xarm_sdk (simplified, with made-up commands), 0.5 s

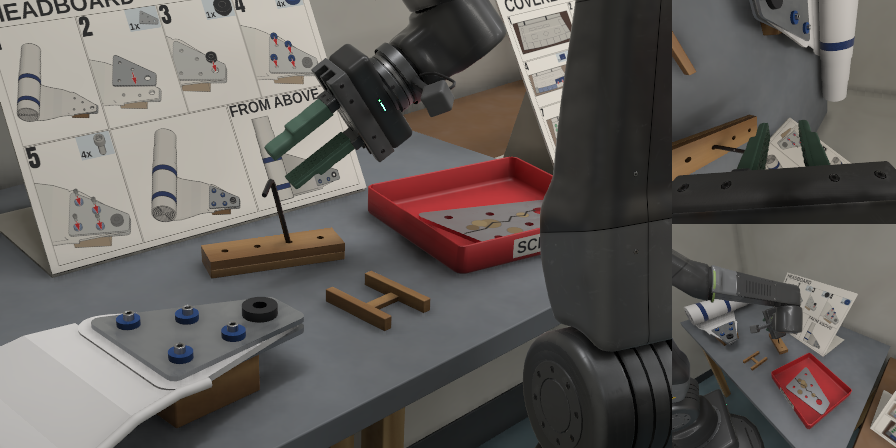R 435 114 133, 9 83 -55, -4 55 83, 32. Base. Camera -519 575 530, 81 -44 -40, -47 -88 1
arm.set_servo_cartesian([434.6, 113.9, 133.4, 123.2, 4.7, 177.1])
arm.set_gripper_position(250)
base.move(0.0, 0.0, 0.0)

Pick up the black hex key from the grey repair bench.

arm.set_servo_cartesian([438.6, 123.0, 138.4, 140.0, -0.6, 225.7])
